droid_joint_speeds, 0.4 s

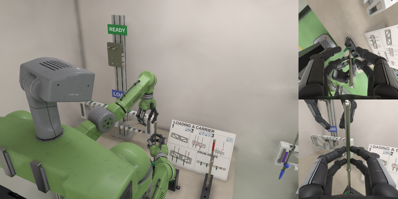R joints 3 -19 32 104 69 -51 56, 602 -84 331, 85 53 -2, 53 -85 0, 5, tips 18 -10 147, 18 11 146, -18 11 146, -18 -10 146. L joints -21 64 41 14 73 -163 -118, 635 -19 408, 0 0 -100, 84 -54 0, 34, tips 18 25 147, 18 -25 147, -18 -25 147, -18 25 146. Torso joints 821. Base. Camera -274 -407 1056, 82 34 -46, 39 -92 2

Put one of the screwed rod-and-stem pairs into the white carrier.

[0.01, 0.00, 0.04, 0.02, -0.03, -0.04, 0.07, 1.00, 0.000, 0.000, 0.000, 0.000, 0.000, 0.000, 0.000, 0.000, 0.000, 0.000, 0.000, 0.000, 0.00, 0.00, 0.00, 0.00, 0.00, 0.00, 0.00, 0.73, 0.000, 0.000, 0.000, 0.000, 0.000, 0.000, 0.000, 0.000, 0.000, 0.000, 0.000, 0.000, 0.000, 0.000, 0.000, 0.000]
